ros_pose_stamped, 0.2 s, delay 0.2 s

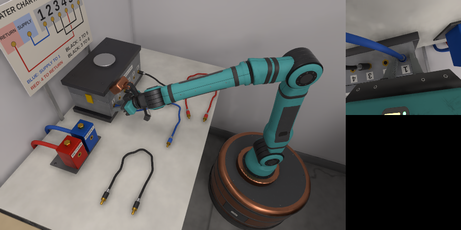R 875 -122 74, 76 -34 -55, 41 91 0, 33. Camera 741 577 821, -12 -64 -76, -99 11 6
pose: {position: {x: 0.8746, y: -0.1225, z: 0.0742}, orientation: {x: 0.187, y: 0.861, z: -0.099, w: 0.463}}
gripper: {position: 0.0329}

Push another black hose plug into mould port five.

pose: {position: {x: 0.8647, y: -0.0805, z: 0.1139}, orientation: {x: 0.144, y: 0.872, z: -0.077, w: 0.460}}
